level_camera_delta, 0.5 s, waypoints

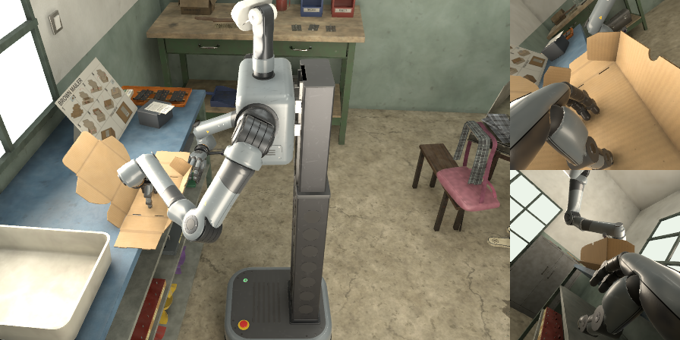R -277 1214 1526, -18 63 -76, -14 -78 -61, 49, tips 17 14 124, 27 80 124, 6 80 125, -15 79 121. L -408 1122 1306, 2 100 1, 3 1 -100, 60, tips 17 -8 124, 27 -85 125, 6 -85 124, -16 -85 121. Base. Camera 1981, -1 61 79, 100 2 0

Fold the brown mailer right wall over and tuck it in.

R491417502518501496500t500500500i500500500m500500500r500499500 L502514495501499499503t502502500i500500500m500500501r500501500 B500500500
